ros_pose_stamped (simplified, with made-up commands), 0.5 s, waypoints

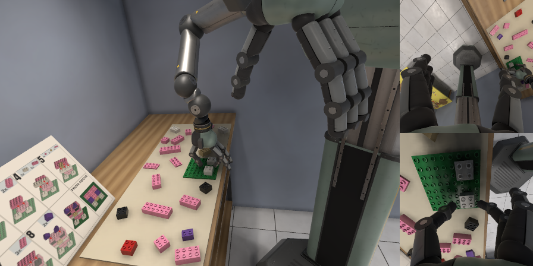R 268 -369 56, -1 1 -100, -63 78 1, 40, tips 0 -29 144, 23 85 142, 0 29 146, -23 85 142. L 440 51 453, 0 0 -100, 0 -100 0, 126, tips 0 76 145, 23 -74 147, 0 -74 147, -23 -74 147. Base. Camera 673 204 555, -50 -73 -46, -79 60 -11
right_pose: {position: {x: 0.2680, y: -0.3693, z: 0.0558}, orientation: {x: 0.335, y: -0.942, z: -0.005, w: 0.005}}
right_gripper: {position: 0.0398}
right_thumb: {thumb_x: 0.0000, thumb_y: -0.0285, thumb_z: 0.1437}
right_index: {index_x: 0.0230, index_y: 0.0847, index_z: 0.1417}
right_middle: {middle_x: 0.0000, middle_y: 0.0290, middle_z: 0.1458}
right_ring: {ring_x: -0.0230, ring_y: 0.0846, ring_z: 0.1417}
left_pose: {position: {x: 0.4403, y: 0.0507, z: 0.4527}, orientation: {x: -1.000, y: 0.000, z: 0.002, w: 0.001}}
left_gripper: {position: 0.1261}
left_thumb: {thumb_x: 0.0000, thumb_y: 0.0757, thumb_z: 0.1449}
left_index: {index_x: 0.0230, index_y: -0.0740, index_z: 0.1466}
left_middle: {middle_x: 0.0000, middle_y: -0.0740, middle_z: 0.1466}
left_ring: {ring_x: -0.0230, ring_y: -0.0740, ring_z: 0.1466}
base: {forward: 0.0000, left: 0.0000, turn_left: 0.000}

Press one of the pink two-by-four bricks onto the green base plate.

right_pose: {position: {x: 0.2277, y: -0.4375, z: 0.0927}, orientation: {x: 0.292, y: -0.956, z: 0.000, w: 0.003}}
right_gripper: {position: 0.0589}
right_thumb: {thumb_x: 0.0000, thumb_y: -0.0392, thumb_z: 0.1445}
right_index: {index_x: 0.0230, index_y: 0.1019, index_z: 0.1296}
right_middle: {middle_x: 0.0000, middle_y: 0.0370, middle_z: 0.1468}
right_ring: {ring_x: -0.0230, ring_y: 0.1017, ring_z: 0.1297}
left_pose: {position: {x: 0.4400, y: 0.0504, z: 0.4526}, orientation: {x: -1.000, y: 0.000, z: 0.002, w: 0.001}}
base: {forward: 0.0000, left: -0.0001, turn_left: 0.000}
